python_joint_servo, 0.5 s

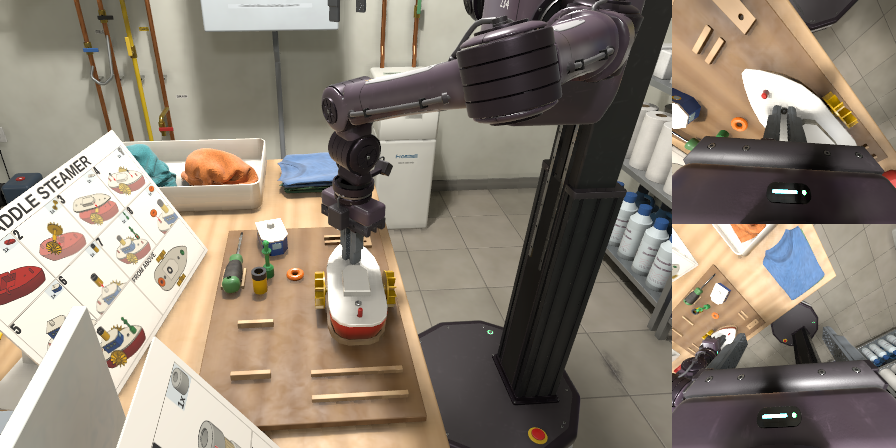R joints 163 29 -129 112 -74 58 -170, 396 -151 437, 0 0 -100, -53 -85 0, 110. L joints 97 49 -116 112 -68 -4 12, 419 212 81, 1 0 -100, -65 76 -1, 9. Torso joints 756. Base. Camera 498 950 615, -6 -84 -53, -100 7 0
right.servo_j([2.850, 0.502, -2.254, 1.948, -1.291, 1.007, -2.959])
right.gripper.move(0.110)
left.servo_j([1.688, 0.861, -2.033, 1.961, -1.191, -0.078, 0.206])
left.gripper.move(0.009)
torso.move(0.756)
base.move(0.000, 0.000, 0.000)

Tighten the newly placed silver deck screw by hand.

right.servo_j([2.853, 0.500, -2.255, 1.945, -1.294, 1.010, -2.963])
left.servo_j([1.763, 0.831, -2.128, 1.973, -1.138, -0.043, -0.792])
left.gripper.move(0.000)
torso.move(0.755)
